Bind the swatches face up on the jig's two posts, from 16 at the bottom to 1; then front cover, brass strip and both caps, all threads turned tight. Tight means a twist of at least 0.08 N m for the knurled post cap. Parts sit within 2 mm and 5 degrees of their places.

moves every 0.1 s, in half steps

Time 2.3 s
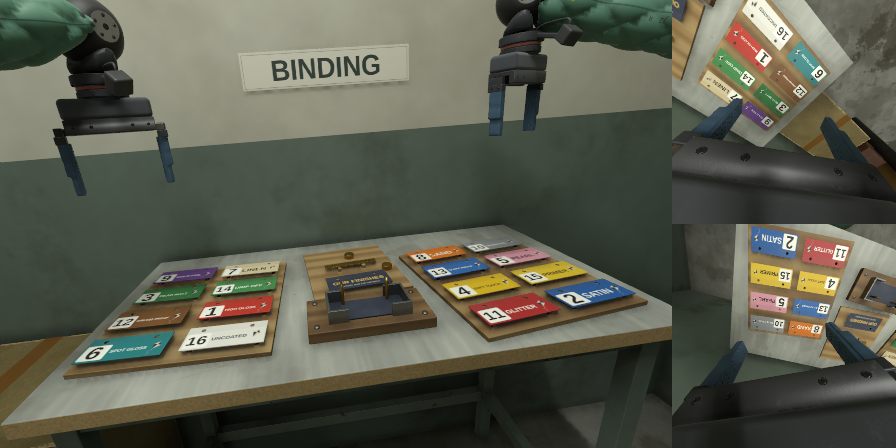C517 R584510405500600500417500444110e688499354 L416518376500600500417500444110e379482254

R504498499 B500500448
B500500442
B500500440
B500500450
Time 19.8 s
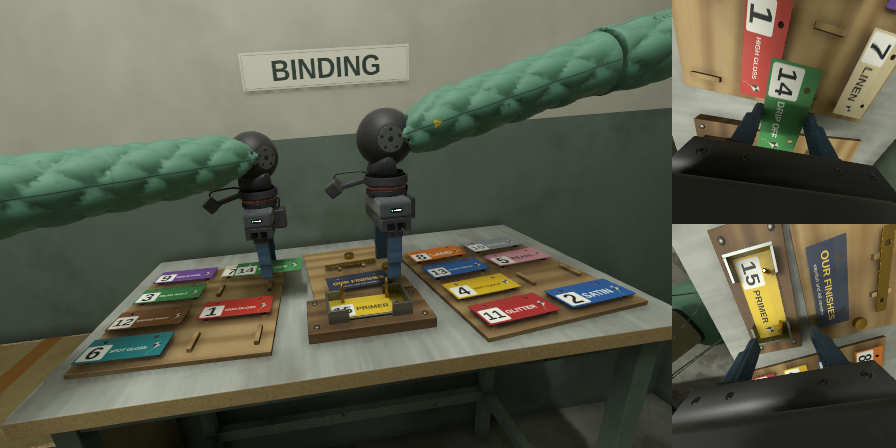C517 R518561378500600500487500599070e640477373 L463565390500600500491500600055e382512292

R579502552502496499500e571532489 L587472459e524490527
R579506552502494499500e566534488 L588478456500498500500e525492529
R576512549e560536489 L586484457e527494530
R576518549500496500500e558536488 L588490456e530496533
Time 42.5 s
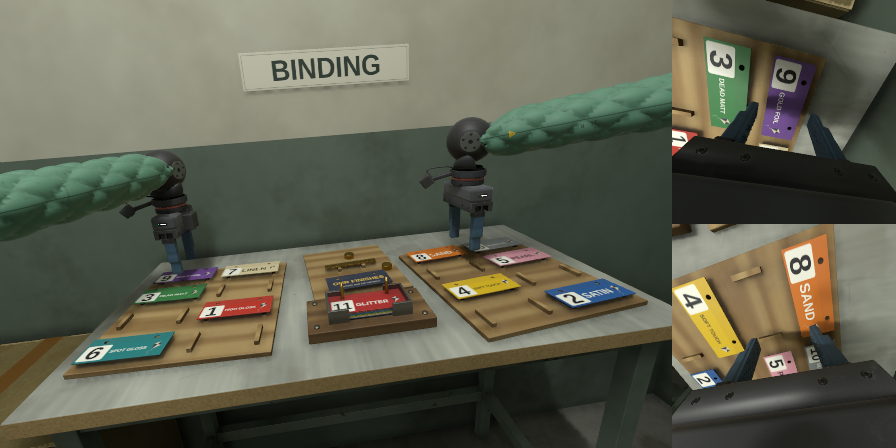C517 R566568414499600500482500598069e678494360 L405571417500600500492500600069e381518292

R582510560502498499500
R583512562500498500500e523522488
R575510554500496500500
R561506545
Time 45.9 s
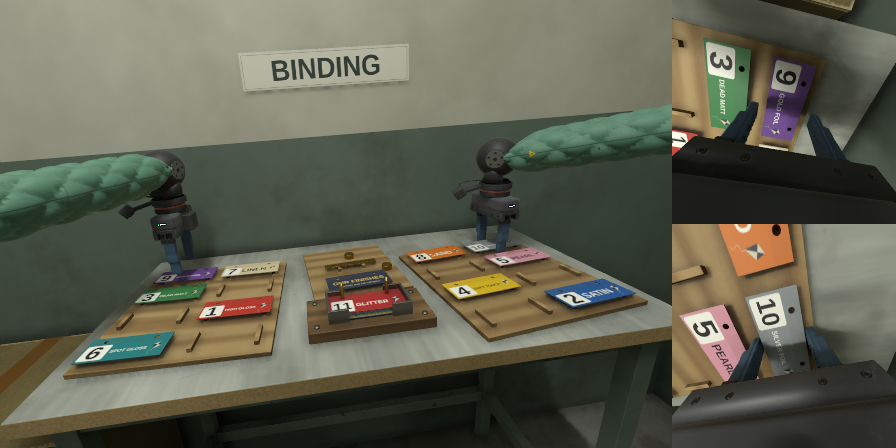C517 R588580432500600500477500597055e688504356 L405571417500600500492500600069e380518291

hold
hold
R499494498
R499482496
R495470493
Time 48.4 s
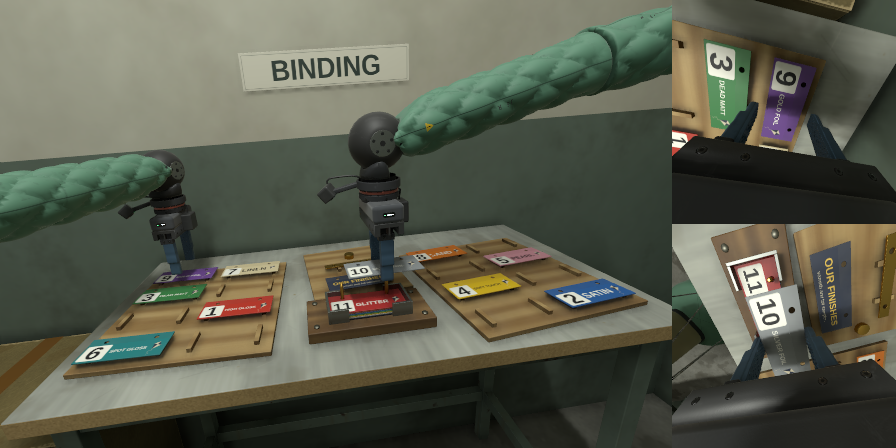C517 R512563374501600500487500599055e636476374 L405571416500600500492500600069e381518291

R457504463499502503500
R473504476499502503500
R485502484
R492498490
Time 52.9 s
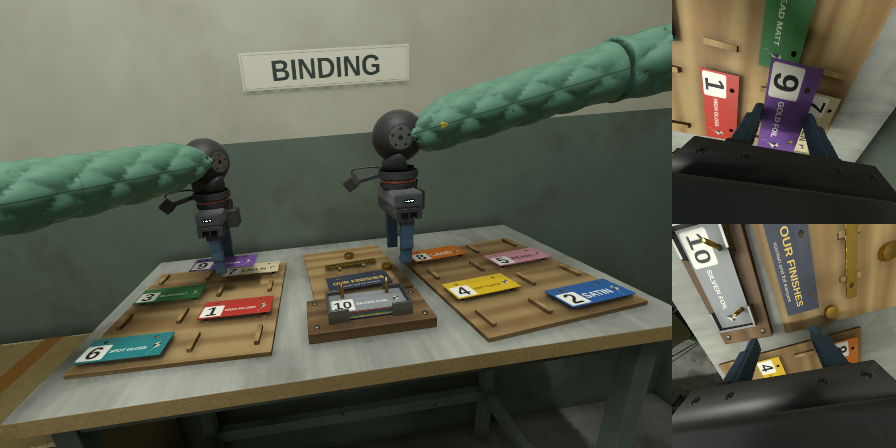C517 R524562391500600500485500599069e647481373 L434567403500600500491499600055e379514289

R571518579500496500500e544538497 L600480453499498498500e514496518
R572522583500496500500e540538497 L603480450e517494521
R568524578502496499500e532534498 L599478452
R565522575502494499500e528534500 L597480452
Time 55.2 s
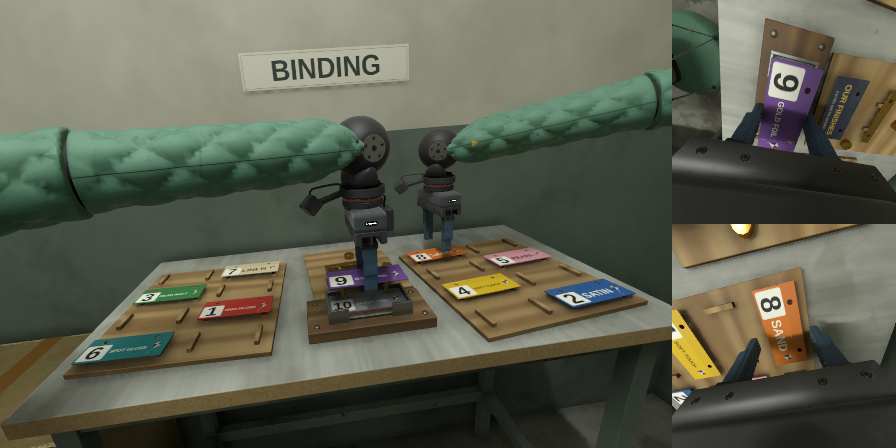C517 R552572424500600500477500597069e664493369 L506563370500600500488500599055e396507307

hold
R499496496
L499496498
hold
R499502498 L499502498
R499506498 L501508497
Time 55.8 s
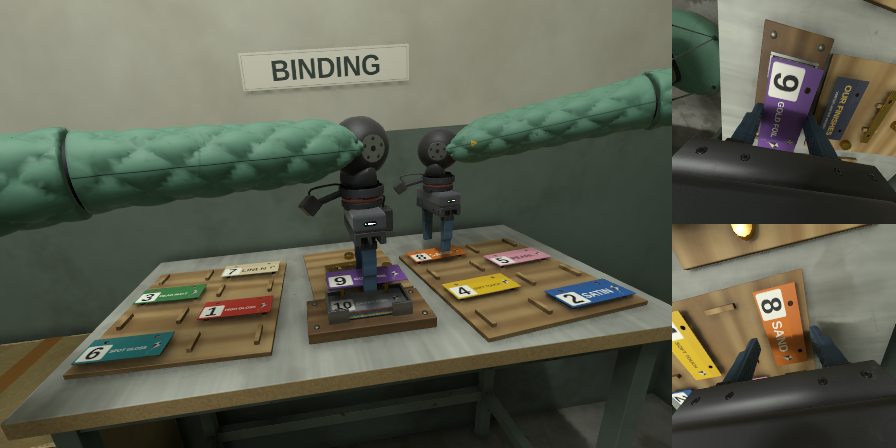C517 R552572423500600500477500597069e664493369 L506564370500600500488500599055e396507307

R501510497 L501512497
R501510497 L499514498
R499510498 L499514496
R499508498 L499514496
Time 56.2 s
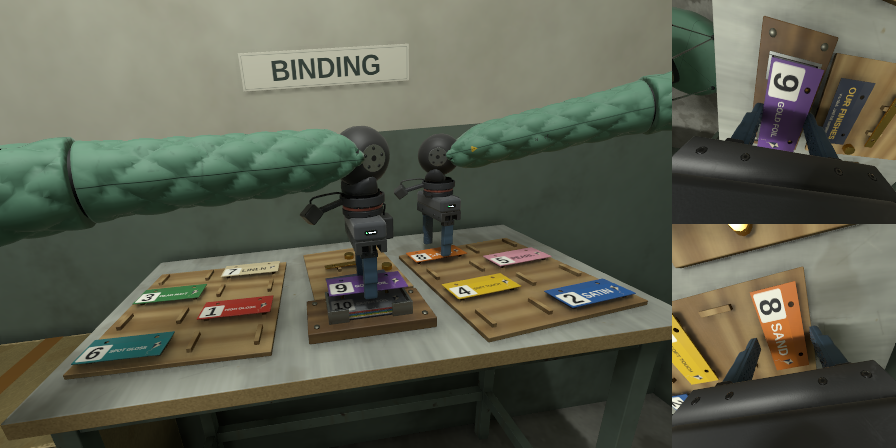C517 R552575423500600500477500597069e664495370 L506567370500600500488500599055e396509307

R499508496 L499514498
R499508496 L499514498
R499510498 L499514498
R499510498 L499512498
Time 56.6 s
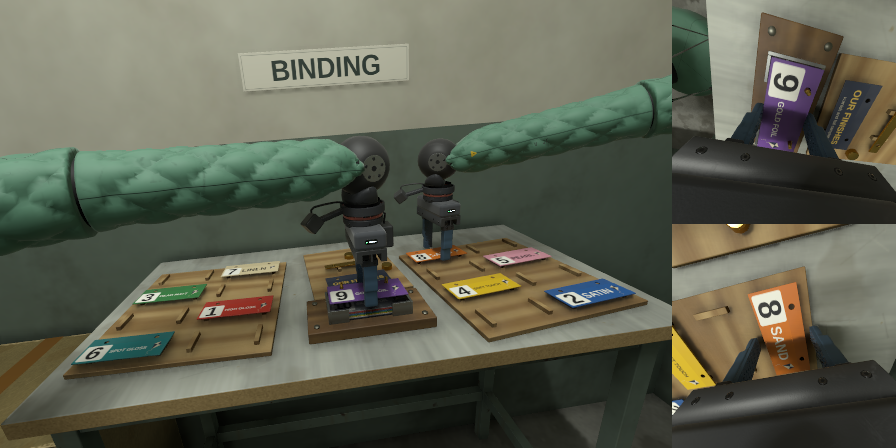C517 R552578423500600500477500597069e664496370 L506571370500600500488500599055e396511308

R499506498 L499508498e504504505
R499504498 L500502496e507502506
L500498496
hold
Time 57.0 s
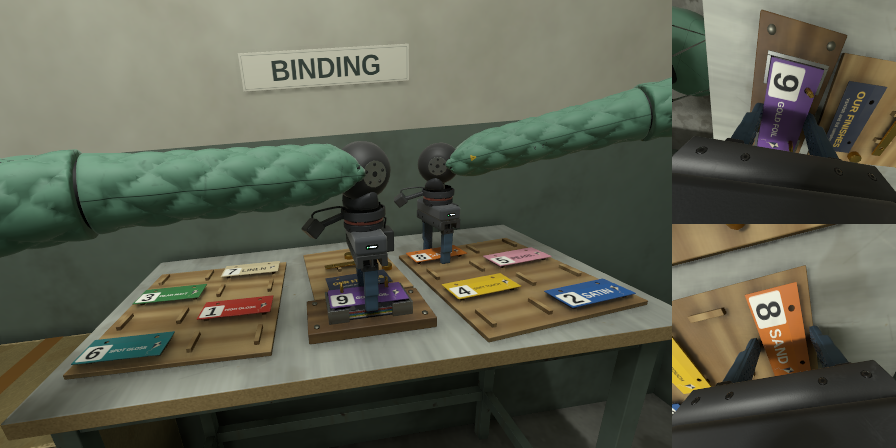C517 R552580424500600500477500597069e664497370 L506572370500600500488500599055e396511308

hold
R499496496500500500483 L499496498500500500510
hold
hold
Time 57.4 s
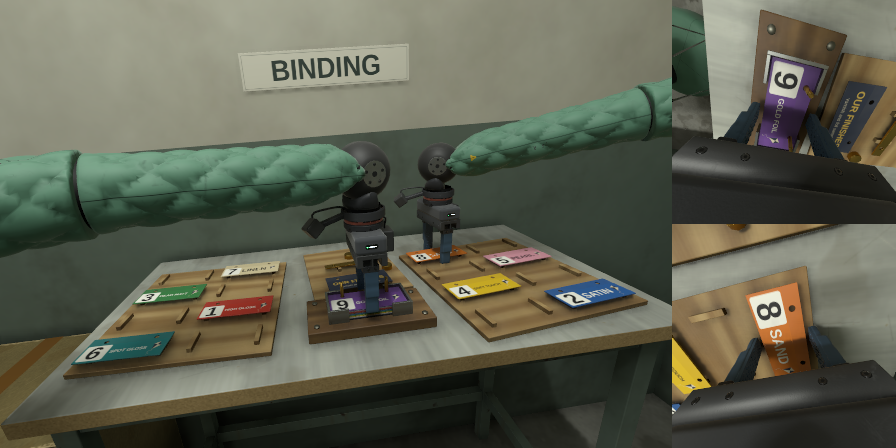C517 R552580423500600500477500597056e664497370 L506572370500600500488500599065e396511308

L499498498
hold
R499496498
R499490498 L499490496
R499478496 L499476496
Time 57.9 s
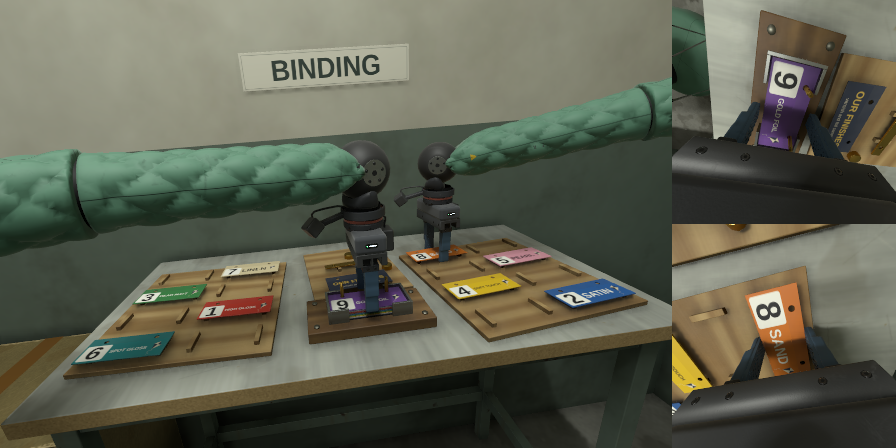C517 R552579423500600500477500597055e664496370 L506571370500600500488500599065e396511308

R490466487e484486504 L494460500500500500504
R478460472502502499500 L488446507
R462458455 L468448522
R449460438500504500500 L441466541
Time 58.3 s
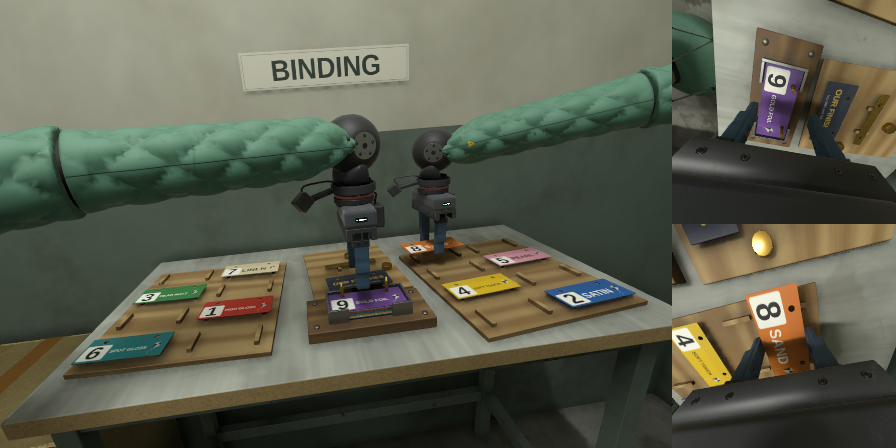C517 R547572418500600501478499598055e662492370 L503562372500600500488500599069e395507306

R439464428e456476513 L424484557e483508485
R434466421497504499500e450472514 L416494564e484510487
R434468421500504500500e448474515 L415500562503502501500e487514490
R436472422500504500500e448478515 L417508561e489520494
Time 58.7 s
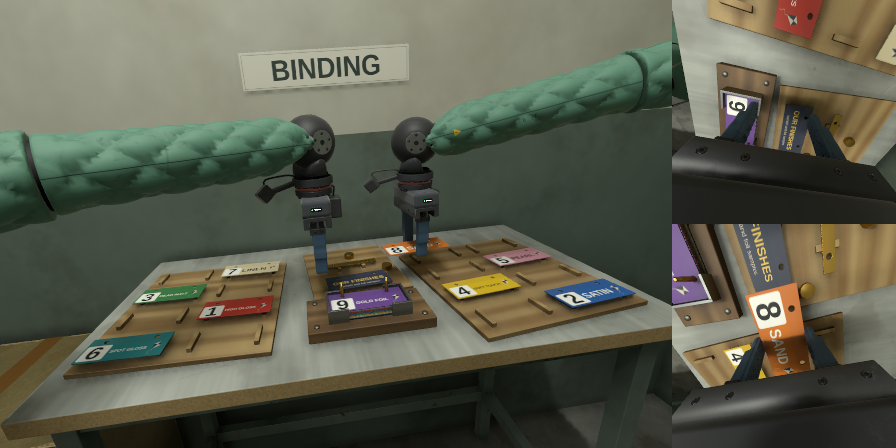C517 R532565401500600501481499598055e654485371 L484561387500600500489500599069e391508302

R436474420500504500500e443478514 L417512561e491524499
R436480420498504501500e439478516 L417516561500502500500e496524501
R434488421498504501500e434480518 L417516561e500524504
R434496421500504500500e429484518 L419516561e503524507
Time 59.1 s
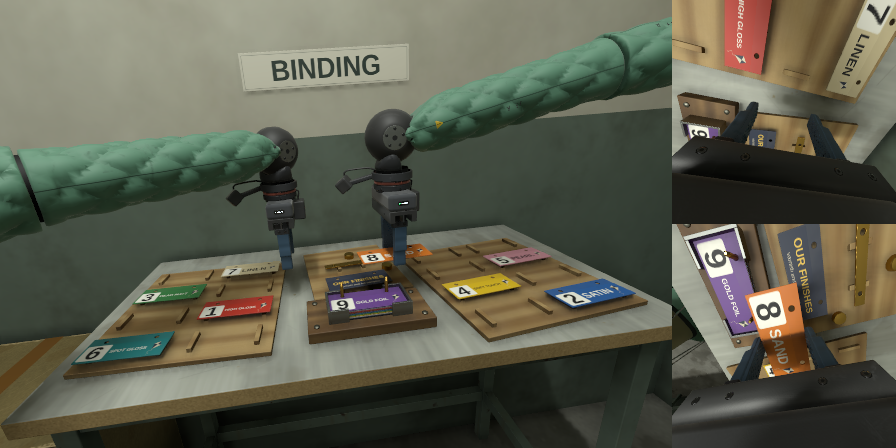C517 R519562384500600500485500599055e643479373 L466565401500600500490500600069e389511301

R436502422500504500500e429490518 L417518561e504524511
R445504434e435494515 L418518559e508522514
R458504448500504500500e445496513 L425514556503502501500e511520517
R469504461e457500511 L434514550e514522518
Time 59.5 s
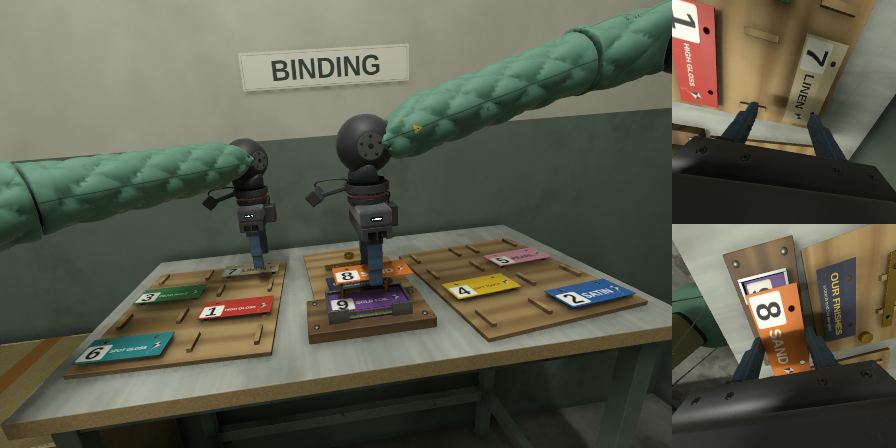C517 R509563373501600500487500599055e631475375 L451569412500600500491500600069e389514301

R481502475e471504509 L448510538e515518520
R491500484499502503500 L465506527
R496500491 L479502517
L488500509500502500500
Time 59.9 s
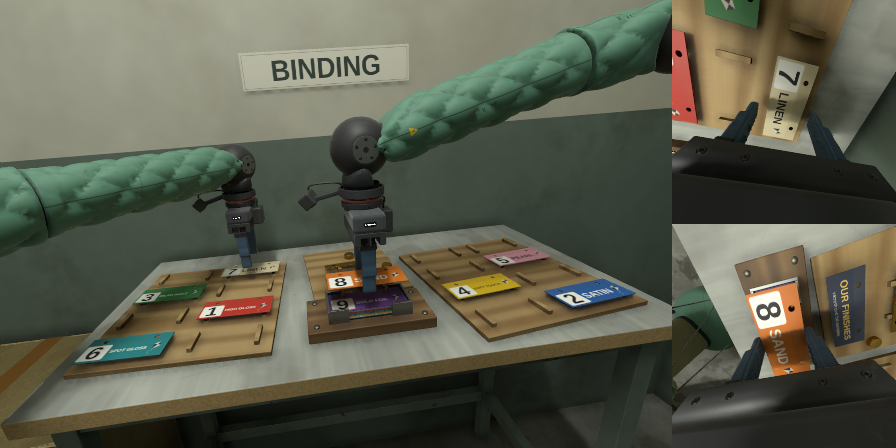C517 R506564369500600500488500599055e628475376 L443571419500600500491500600069e390516303

hold
hold
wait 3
R502498499 L502496499
hold
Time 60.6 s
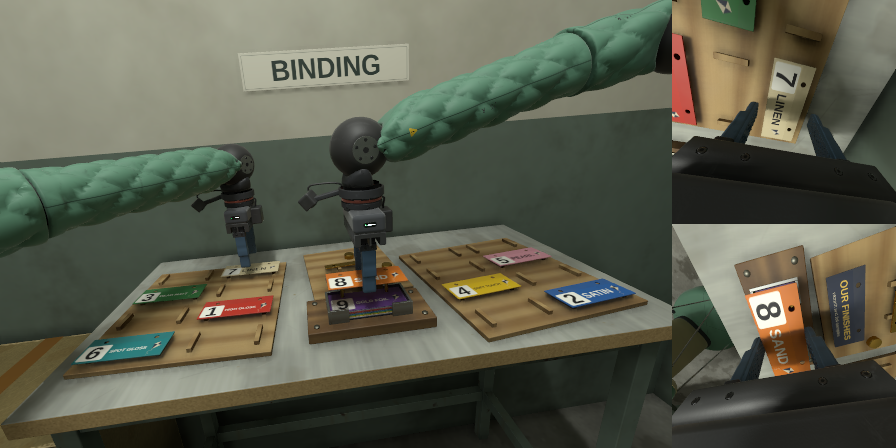C517 R506564369500600500488500599055e628475376 L442571419500600500492500600069e391516303

hold
hold
R501502497 L501504497
R501508497 L502510499
R500512500 L502514499
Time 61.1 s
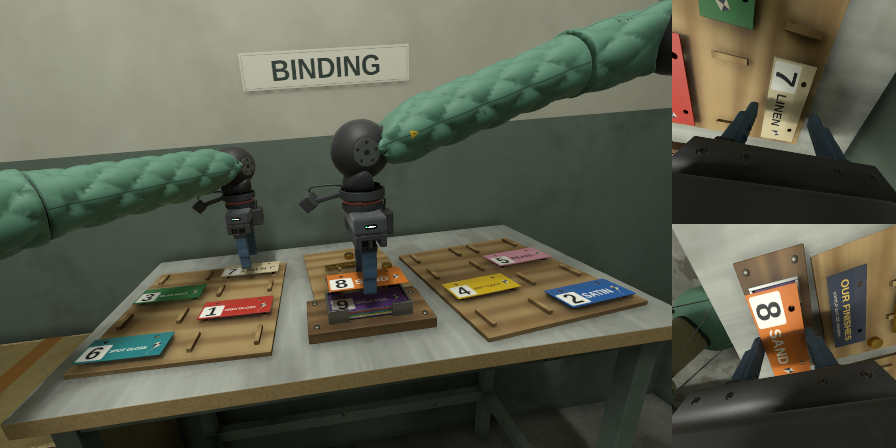C517 R506565369500600500488500599055e628476376 L442573420500600500492500600069e391517303

R500514500 L502514499
R499518498 L501514497
R500522496 L501512497
R501520497 L499512498
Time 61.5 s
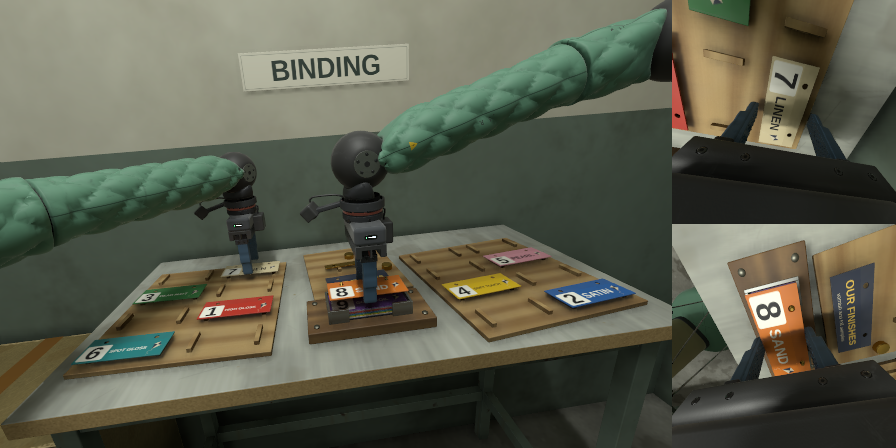C517 R506569369500600500488500599055e627478377 L442576420500600500492500600069e391519303

R499516498 L499514498
R499508498 L501510497
R501502497 L501506497
hold
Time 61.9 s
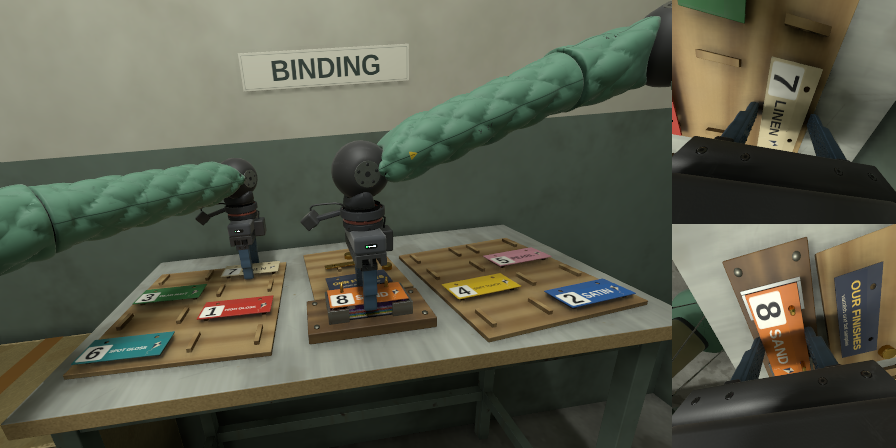C517 R506572369500600500488500599055e626479378 L442579420500600500492500600069e390520304

hold
R500498500502500499510 L502496499500500500483
hold
hold
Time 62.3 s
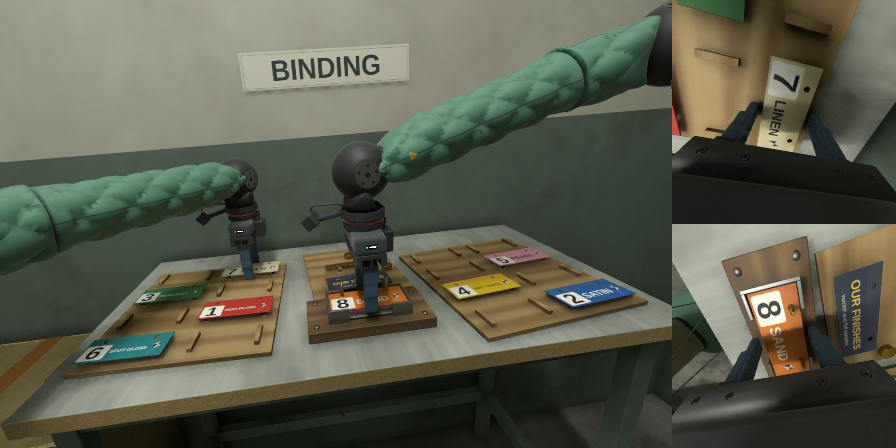C517 R506572369500600501488499599065e626479378 L443579420500600500492500600064e391520304

L499496498
R501494497 L499494498
R501484497 L501484497
R501470497500500500504e497492497 L506472493e510490509
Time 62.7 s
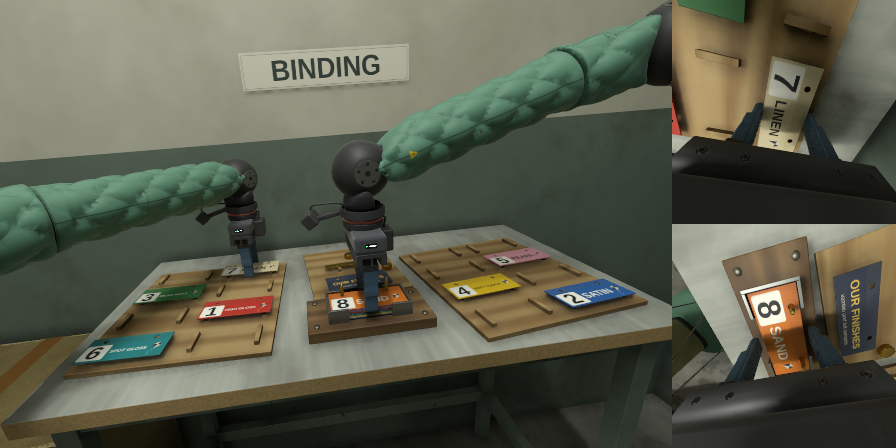C517 R506571369500600501488499599065e627479378 L442578420500600500492500600055e391520304

R510452503e510486492 L519462484
R525444509e528490489 L536460471
R555458523e556506488 L556464456
R580480537500498500500e577522488 L570468444500498500500
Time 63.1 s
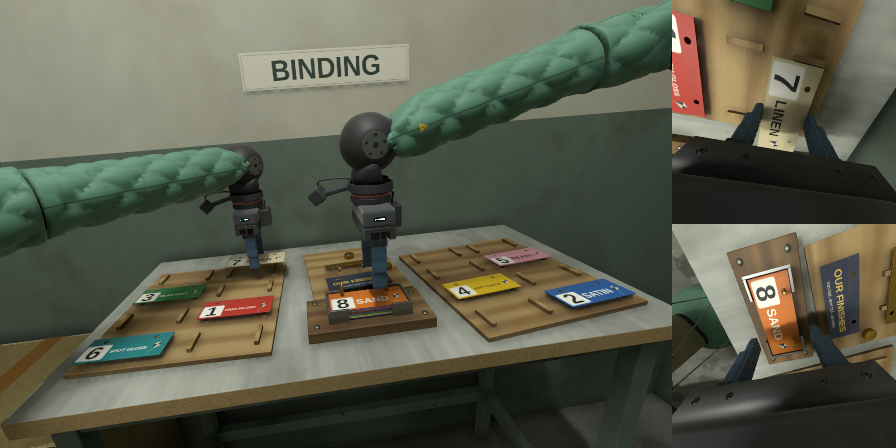C517 R512562372500600501488499599069e634475374 L449571414500600500492500600055e390515302

R596494546e591532485 L579472440
R599498549500496500500e591534481 L579474440
R601504548499496498500e586536478 L579476438
R600510546499496498500e585540477 L576476437500498500500
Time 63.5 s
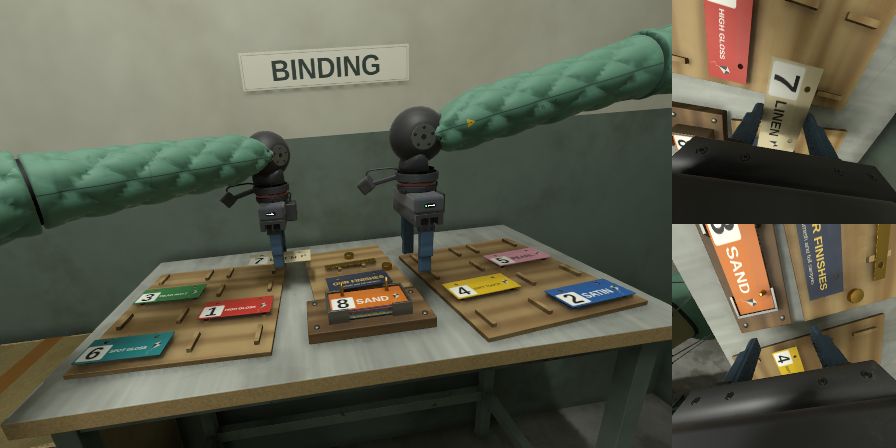C517 R529562381499600500486500599069e656481369 L464566403500600501491499600055e389511301

R598512547e585544475 L576478437
R598514547500498500500e579546472 L578478436
R596514546500496500500e570538470 L576482437
R597514547 L576486437499498498500
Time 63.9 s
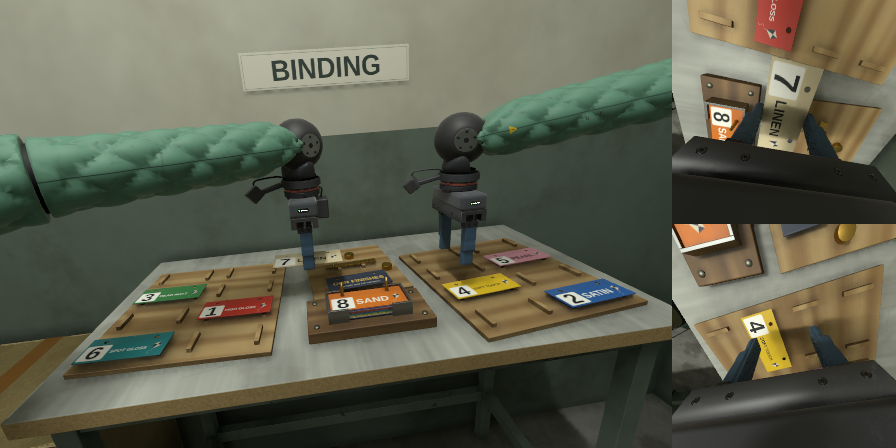C517 R553565392499600500483500599069e675489361 L482562389499600501490499600055e390508301

R598512547501496497500 L577492435
R598512547501496497500 L576498437
R596512546502496499500e556538467 L568504445e524502523
R593514544e549534465 L560506450e522498523
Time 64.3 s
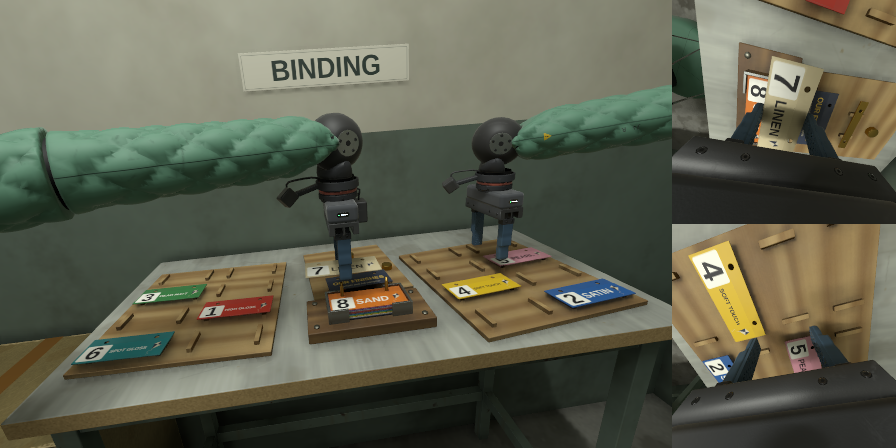C517 R575569403500600500481500598069e690499352 L498562376500600501489499599055e394507305

R585510539502496499500e540530471 L545504461
R569508533e525526481 L528504474500498500500
R550504523499496498500e515520490 L516504485
R532502515e509508494 L507502491
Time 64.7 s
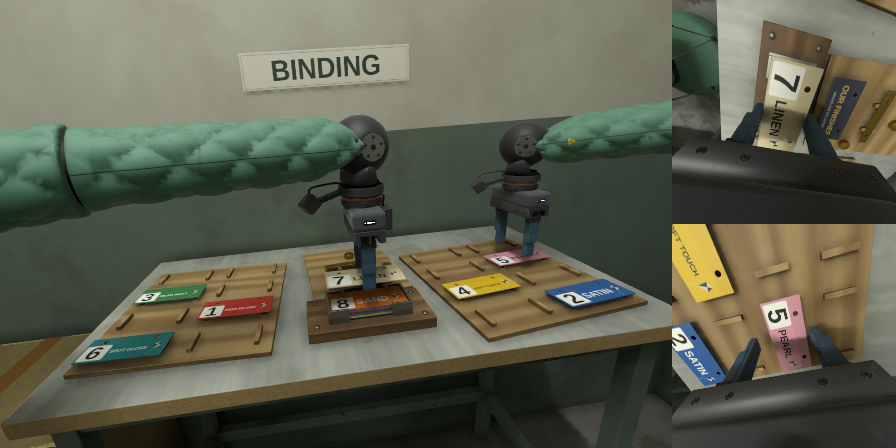C517 R589571410500600500479500598069e698505346 L506563370500600501488499599055e396506307

R518500508e502502499
R510498503e499502503
L499496498
hold
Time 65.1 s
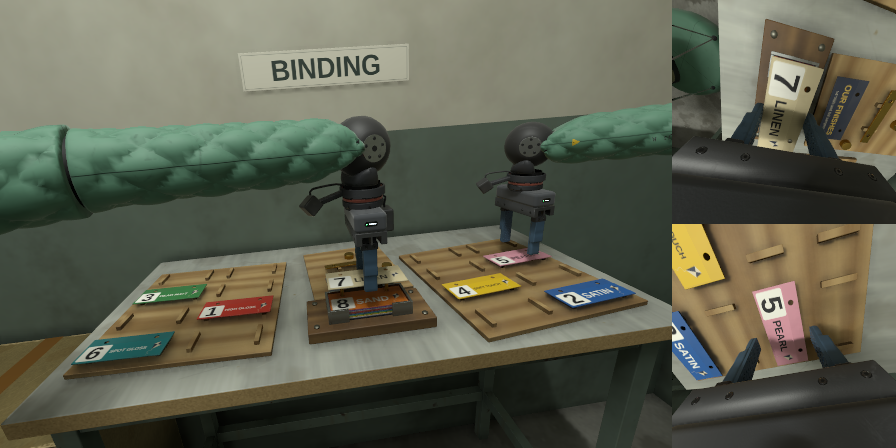C517 R593572412500600500478500597069e700505344 L506563370500600500488500599055e396506307

hold
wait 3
R497496497 L497498497
hold
hold
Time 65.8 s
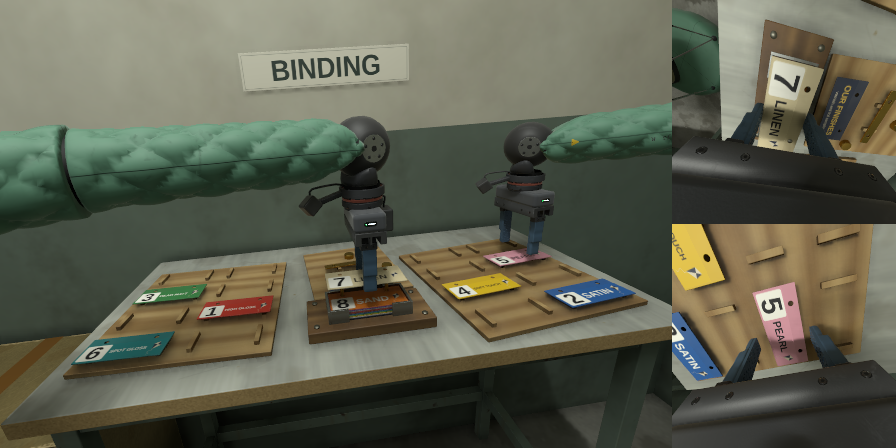C517 R593572412500600500478500597069e699505345 L506563370500600500488499599055e396506307

R499496496
hold
hold
L501502497
L502508499
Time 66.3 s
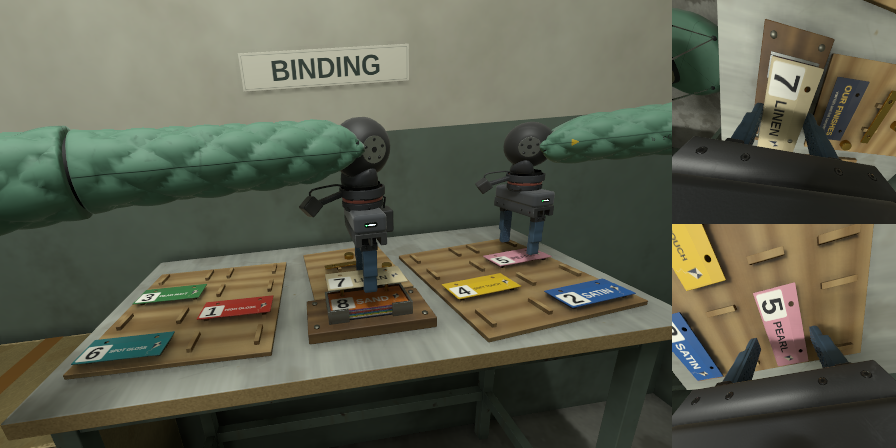C517 R593572412500600500478500597069e699505345 L506564370500600500488499599055e396507307

R499496498 L502512499
L501516497
L499518496
L499518496
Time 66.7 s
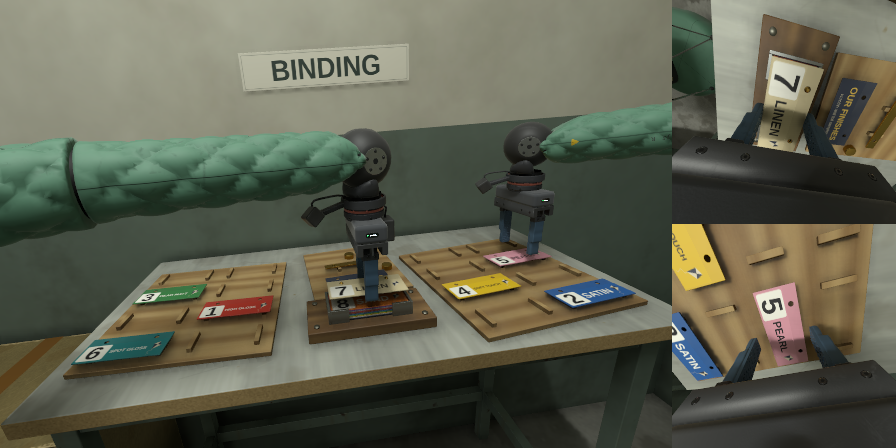C517 R593572412500600500478500597069e699505345 L506568370500600500488500599055e396509308

L499516498
L499514498
L499508498
L499502498500500500510
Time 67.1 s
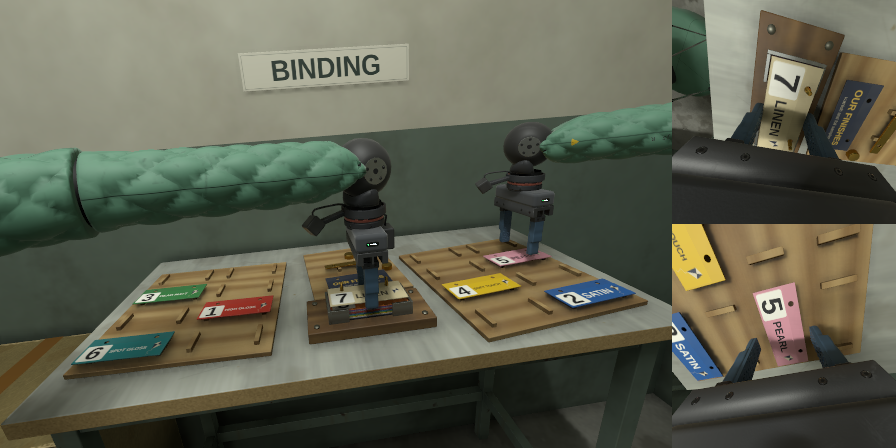C517 R593572412500600500478500597069e699505345 L506571370500600500488500599055e396511308

hold
hold
hold
L499496496
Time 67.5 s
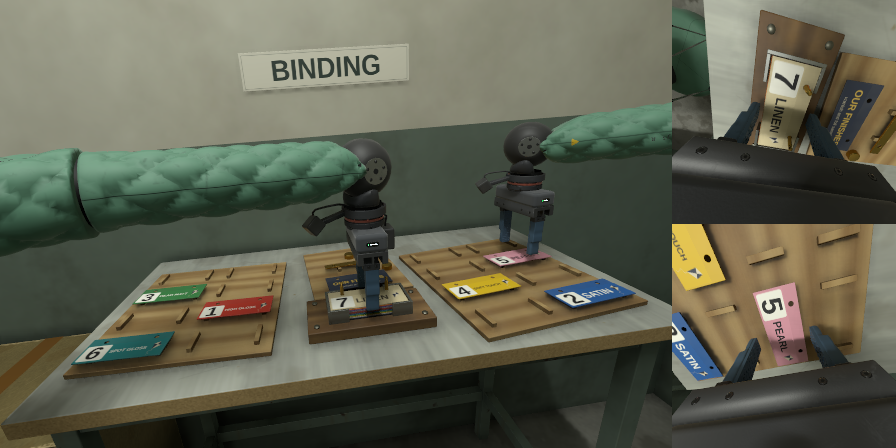C517 R593572412500600500478500597069e699505345 L506571370500600500488500599065e396511308

L499484496
L497470497500500500504
L488454496
L471448492e486478482
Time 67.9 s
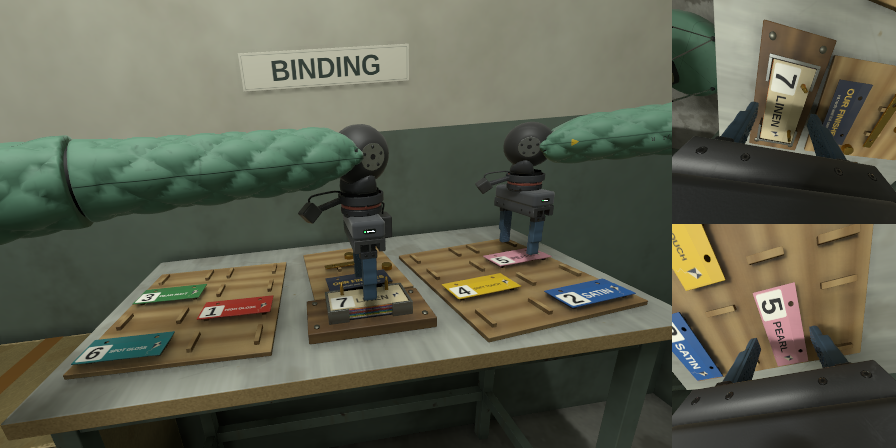C517 R593572412500600500478500597069e699505345 L505565369500600500488500599069e396509307

L439460488e465486462
L411480482e448504445
L395494480e439516434
L390500479e439518429
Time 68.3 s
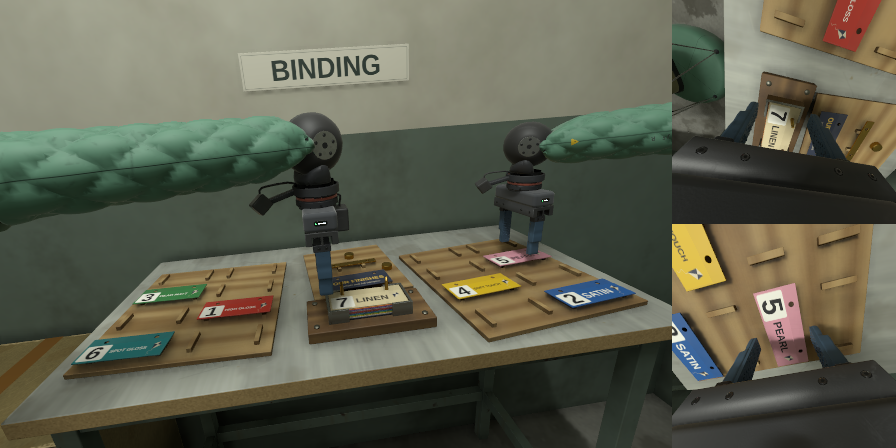C517 R592572412500600500478500597069e699505345 L486561366500600500488500599069e385507295

L389506480500502500500e440520425
L389510480e448524428
L390514479e452524429
L390514479e456524429
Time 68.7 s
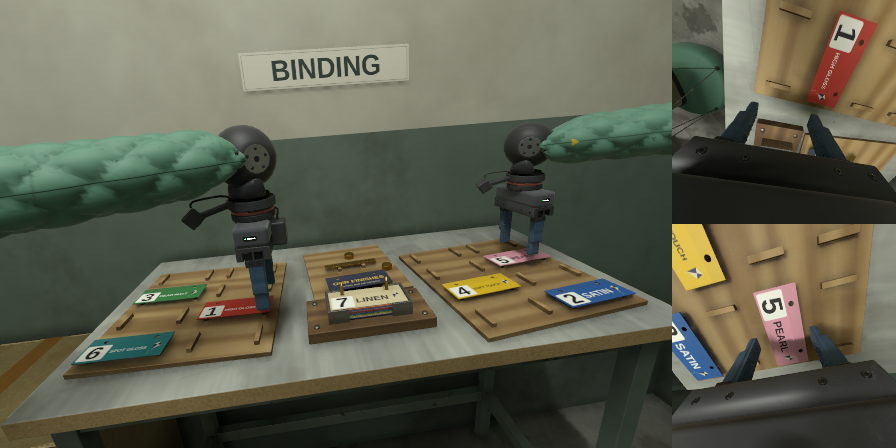C517 R593572412500600500478500597069e700505345 L462564363500600500489500599069e372511277

L389512480e457522425
L389514480e462522427
L389512480500502500500e468520431
L388514478e469522428
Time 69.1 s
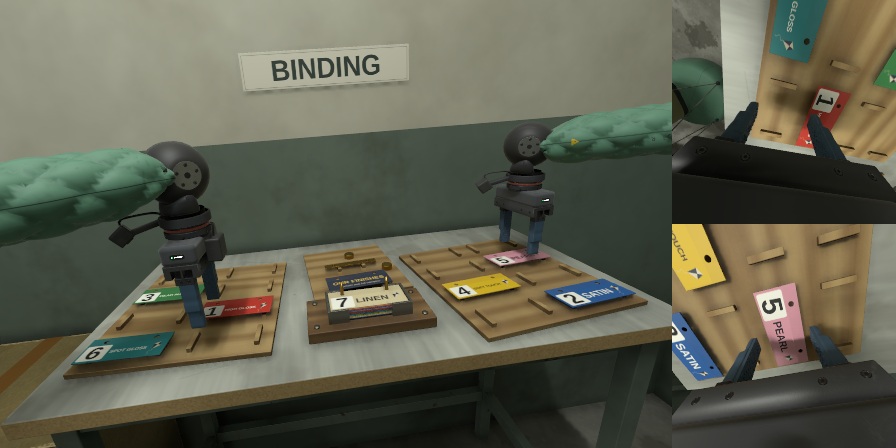C517 R593572412500600500478500597069e700505345 L442567359500600500490500599069e363515260

L388514478e472524431
L391514481e477522438
L405510484e485514452
L423508486e490512463
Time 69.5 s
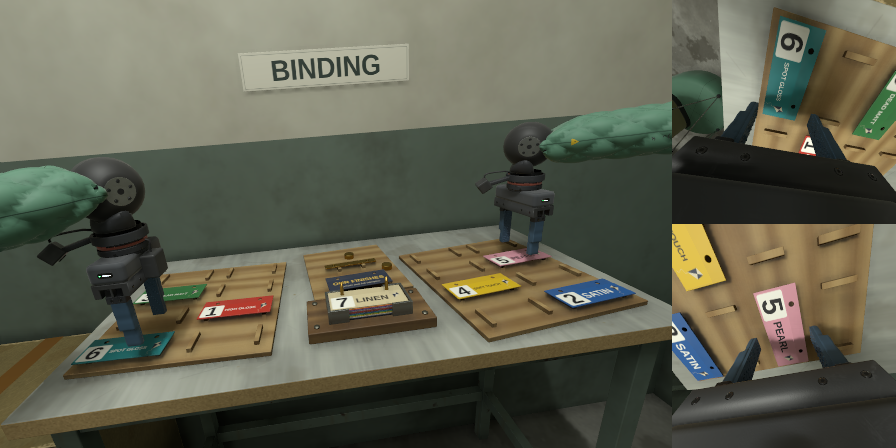C517 R593572412500600500478500597069e700505345 L417570355501600500490500600069e358518245

L444506488501502502500e494508474
L464504491
L478500494
L488496496
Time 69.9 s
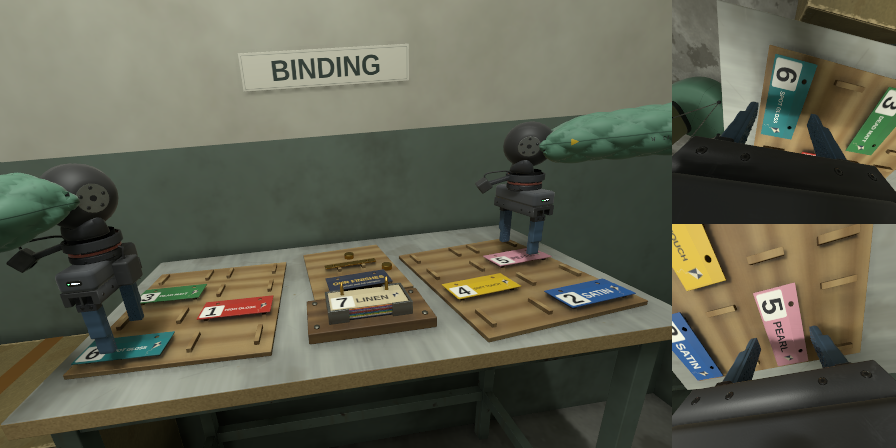C517 R593572412500600500478500597069e700506344 L410571354500600500491500600069e356519239

L495498498
hold
hold
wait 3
R501496497 L502498499
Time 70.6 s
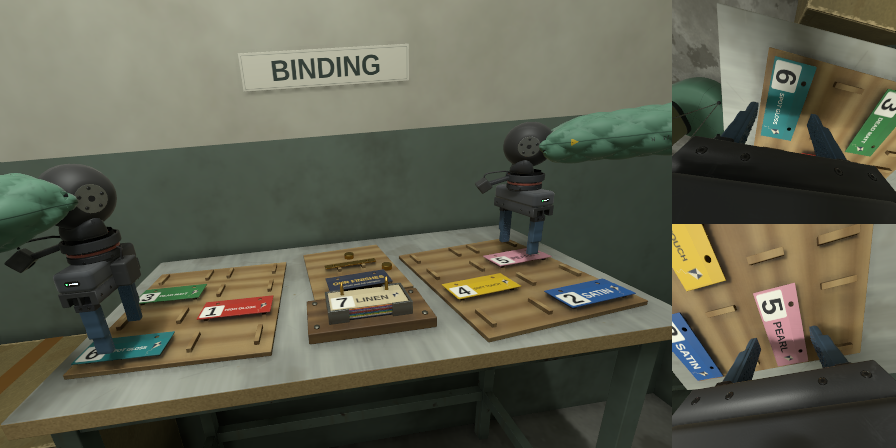C517 R593572412500600500478500597069e700506345 L409571354500600500491500600069e356519239

hold
hold
hold
L499512498
L499526498
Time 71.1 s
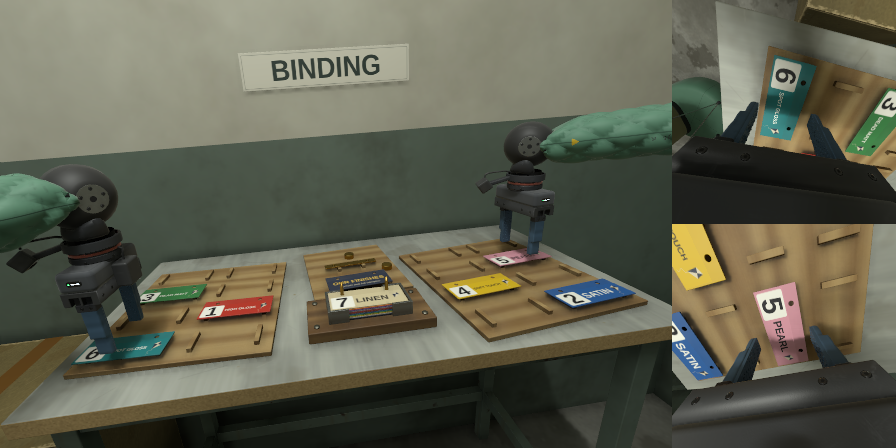C517 R593572412500600500478500597069e700506344 L410572354500600500491500600069e356520239

L499532498
L499528498
L499516498
L499508498500502500500
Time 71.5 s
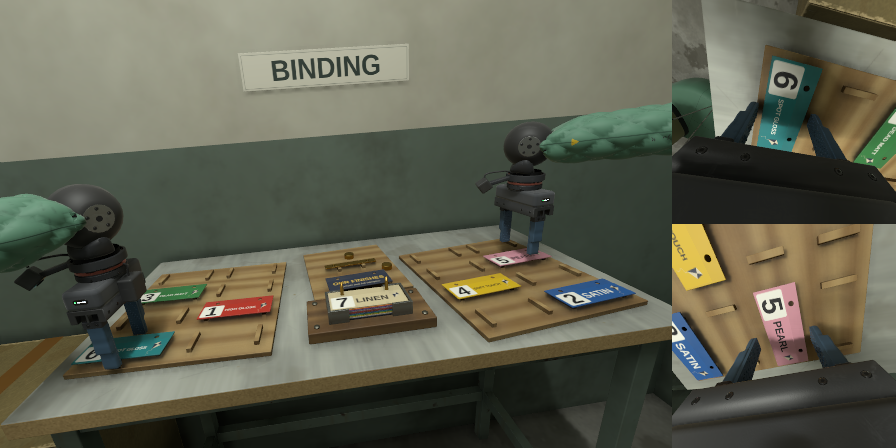C517 R593572412500600500478500597069e700506344 L409578354500600500491500600069e356522239

L499502498
hold
hold
L499498498500500500483
